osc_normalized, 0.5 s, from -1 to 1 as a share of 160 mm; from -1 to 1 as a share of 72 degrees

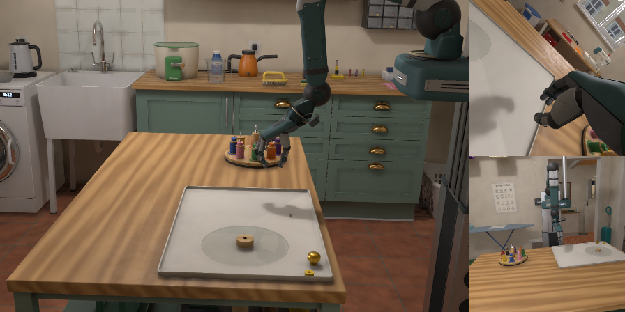R 472 30 976, 0 0 -100, 100 4 0, 27, tips 15 26 124, 24 68 126, 7 68 125. Base. Camera 399 1516 1469, 12 -94 -31, -99 -13 2

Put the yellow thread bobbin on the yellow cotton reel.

[-0.183, 0.740, -0.073, -0.005, 0.000, 0.237, 0.42, 0.000, 0.000, 0.000, 0.000, 0.000, 0.000, 0.000, 0.000, 0.000, 0.000, 0.000, 0.000]
